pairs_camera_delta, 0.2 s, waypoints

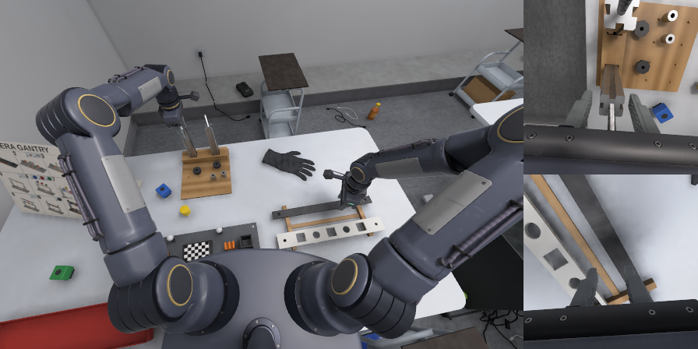R 288 100 761, 0 53 85, 26 -82 51, 36. L -307 -170 809, 0 53 85, 14 84 -52, 50. Base. Head 0 58. Camera 786, 0 -53 -85

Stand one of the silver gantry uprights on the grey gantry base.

R: position x=+0 y=+0 z=+0 | L: position x=+0 y=+0 z=+0 grip=-34 | head pan=+0.0 tilt=-0.1
